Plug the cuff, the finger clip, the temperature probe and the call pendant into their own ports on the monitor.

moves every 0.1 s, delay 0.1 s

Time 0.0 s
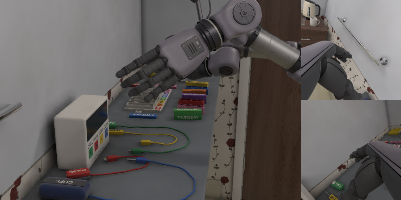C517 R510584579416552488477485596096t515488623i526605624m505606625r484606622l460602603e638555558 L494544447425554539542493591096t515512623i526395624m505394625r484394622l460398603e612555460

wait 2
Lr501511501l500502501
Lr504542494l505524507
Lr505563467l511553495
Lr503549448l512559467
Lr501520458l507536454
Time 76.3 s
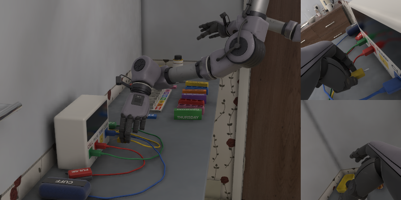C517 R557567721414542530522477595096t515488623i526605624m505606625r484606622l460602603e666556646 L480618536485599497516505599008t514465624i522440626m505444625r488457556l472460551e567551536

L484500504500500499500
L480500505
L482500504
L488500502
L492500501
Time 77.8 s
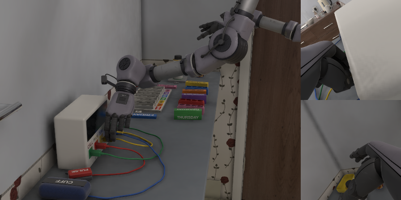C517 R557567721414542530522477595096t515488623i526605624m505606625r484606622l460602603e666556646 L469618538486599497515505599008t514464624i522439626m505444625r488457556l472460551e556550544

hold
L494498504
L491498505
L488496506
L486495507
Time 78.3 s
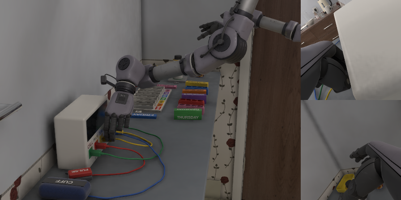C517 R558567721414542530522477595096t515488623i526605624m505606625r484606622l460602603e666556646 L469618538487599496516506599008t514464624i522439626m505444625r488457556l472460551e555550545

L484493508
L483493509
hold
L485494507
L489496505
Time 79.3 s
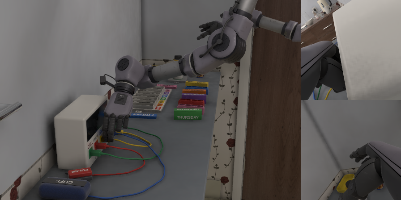C517 R557567721414542530522477595096t515488623i526605624m505606625r484606622l460602603e666556646 L468618538486599497516506599008t514464624i522439626m505444625r488457556l472460551e555550544

hold
hold
L500500501t505465483i498520492m500516491r500500501l500500501
L499500501t503484493i499507496m500503496r500502504l500501504
Lt501508499i501493499m500488499r500503507l501502506
Lt501516500i501488499m500483500r500501505l500501505
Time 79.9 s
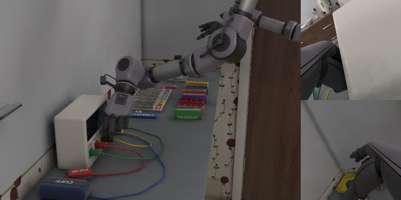C517 R557567721414542530522477595096t515488623i526605624m505606625r484606622l460602603e666556646 L468618538485599497516506599009t514464624i522438626m505443625r488458557l472460552e555550544

L500498500t501519501i501488500m500482501r500500506l500501504
L501496499t500512501m500491501r500500504l500501503
L505491499t500503500i500498500m500498500r500501503
L510483498500500501500
L520476499501500504500t500499500m500501500
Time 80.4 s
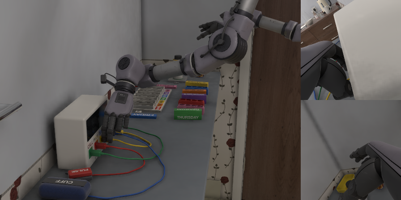C517 R557567721414542530522477595096t515488623i526605624m505606625r484606622l460602603e666556646 L469615538485599497516506599041t515481624i523425625m505425625r489460566l473463559e558550541

L532474499502501508500
L543477501503502513500
L549482502503502516500
L551484504503502518500
L548486504503502517500
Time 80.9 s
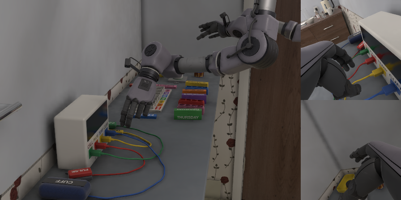C517 R557567721414541530522477595096t515488623i526605624m505606625r484606622l460602603e666556646 L485604538469595500517505598040t515481624i523425625m505426625r489460566l473463559e577550527

L542488503503502516500
L533491502503502512500
L520495502502501508500
L507498501
hold
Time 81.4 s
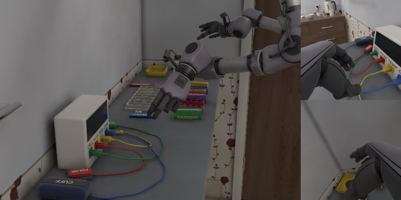C517 R557567721414542530522477595096t515488623i526605624m505606625r484606622l460602603e666556646 L503598540448585505519506598040t515481624i523425625m505426625r489460566l473463559e601546521

hold
hold
hold
hold
hold
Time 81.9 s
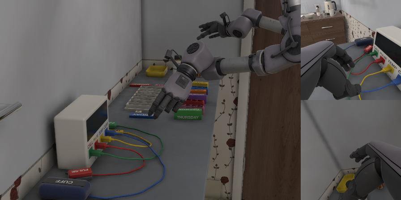C517 R557567721414542530522477595096t515488623i526605624m505606625r484606622l460602603e666556646 L503598540447584506519505598040t515481624i523425625m505426625r489460566l473463559e602546521

hold
hold
hold
hold
hold
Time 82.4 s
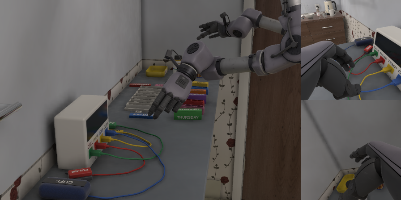C517 R557567721414542530522477595096t515488623i526605624m505606625r484606622l460602603e666556646 L503598540447584506519505598040t515481624i523425625m505426625r489460566l473463559e602546521

done
